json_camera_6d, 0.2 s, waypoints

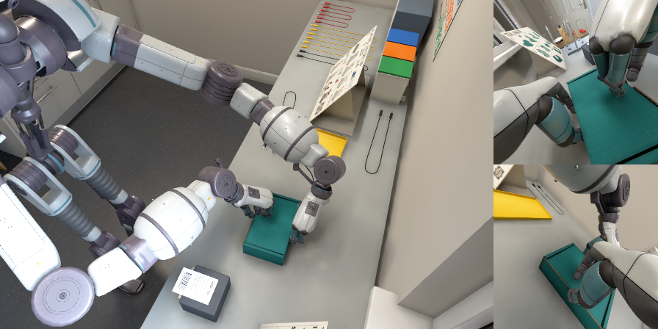R 37 162 1161, 2 62 79, 100 -4 1, 11, tips 22 37 153, 23 82 154, 9 54 86. L 164 222 1165, -12 58 81, 34 -74 58, 23, tips 22 -28 153, 22 -88 155, 9 -54 93. Base. Camera 1878, -1 -61 -79
{"right": {"position": [0.037, 0.162, 1.161], "rotation": [-0.039, -0.787, 0.616, 0.999, -0.044, 0.007], "gripper": 0.011, "thumb": [0.022, 0.037, 0.153], "index": [0.023, 0.082, 0.154], "middle": [0.009, 0.054, 0.086]}, "left": {"position": [0.164, 0.222, 1.165], "rotation": [-0.934, -0.341, 0.107, 0.337, -0.740, 0.582], "gripper": 0.023, "thumb": [0.022, -0.028, 0.153], "index": [0.022, -0.088, 0.155], "middle": [0.009, -0.054, 0.093]}, "base": [0.000, 0.000, 0.000]}

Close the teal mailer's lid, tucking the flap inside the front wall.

{"right": {"position": [0.036, 0.166, 1.164], "rotation": [-0.040, -0.787, 0.616, 0.999, -0.038, 0.016], "gripper": 0.020, "thumb": [0.021, 0.030, 0.153], "index": [0.022, 0.086, 0.155], "middle": [0.009, 0.054, 0.089]}, "left": {"position": [0.163, 0.222, 1.166], "rotation": [-0.935, -0.340, 0.106, 0.335, -0.740, 0.583], "gripper": 0.022, "thumb": [0.023, -0.029, 0.153], "index": [0.022, -0.088, 0.155], "middle": [0.009, -0.054, 0.093]}, "base": [0.000, 0.000, 0.000]}
